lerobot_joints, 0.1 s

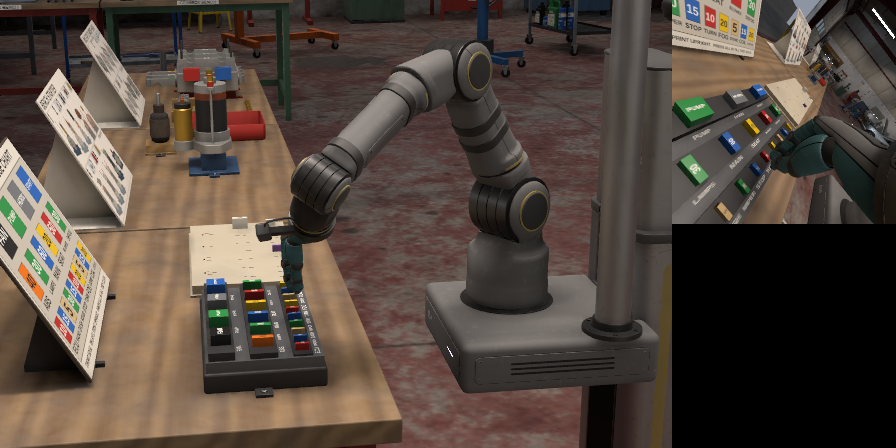R joints -31 22 9 96 -37 89 132, 415 146 81, 1 -8 -100, 13 -99 8, 0, tips 13 36 105, 20 42 105, 6 42 105. Torso joints 443. Base. Camera 534 1672 628, -11 -95 -29, -99 12 -1
{"j1.pos": -31.4, "j2.pos": 22.1, "j3.pos": 8.7, "j4.pos": 95.6, "j5.pos": -36.8, "j6.pos": 89.0, "j7.pos": 132.3, "grip.pos": 0, "thumb_x.pos": 12.7, "thumb_y.pos": 35.6, "thumb_z.pos": 104.7, "index_x.pos": 19.7, "index_y.pos": 42.3, "index_z.pos": 105.0, "middle_x.pos": 5.8, "middle_y.pos": 41.9, "middle_z.pos": 105.3, "t1.pos": 443.3, "forward.pos": 0.0, "left.pos": 0.0, "turn_left.pos": 0.0}

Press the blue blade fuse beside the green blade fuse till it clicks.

{"j1.pos": -31.9, "j2.pos": 27.4, "j3.pos": 7.8, "j4.pos": 92.7, "j5.pos": -34.7, "j6.pos": 90.1, "j7.pos": 138.5, "grip.pos": 0, "thumb_x.pos": 12.7, "thumb_y.pos": 40.0, "thumb_z.pos": 102.8, "index_x.pos": 19.0, "index_y.pos": 40.0, "index_z.pos": 104.1, "middle_x.pos": 5.2, "middle_y.pos": 38.6, "middle_z.pos": 103.6, "t1.pos": 443.3, "forward.pos": 0.1, "left.pos": 0.2, "turn_left.pos": 0.0}
